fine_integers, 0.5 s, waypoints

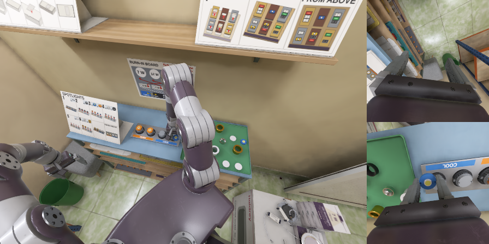R 346 -302 87, -1 0 -100, 79 62 -1, 42. L 535 229 130, 0 0 -100, 0 100 0, 94. Base. Head -42 53. Camera -3 -50 813, 45 -41 -80, -67 -74 0
34579,-30194,8727,-13678,-28208,128,4176,53533,22902,13014,1,-31413,-28,9400,0,0,0,-7378,9210

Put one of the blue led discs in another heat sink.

44663,-26916,8815,-13351,-28403,37,3586,53630,22892,12952,1,-31407,-13,9400,11,-7,3,-7351,9203
